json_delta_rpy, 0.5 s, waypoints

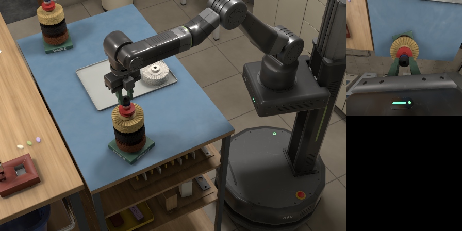R 701 230 259, 1 0 -100, -89 -45 0, 27. Base. Camera 730 1383 1428, -11 -66 -74, -98 18 -2

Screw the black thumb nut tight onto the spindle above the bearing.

{"arm": {"position": {"x": 0.0, "y": 0.6, "z": -3.2}, "rotation": {"roll": 0.1, "pitch": 0.3, "yaw": -63.4}, "grip": 0.00}}
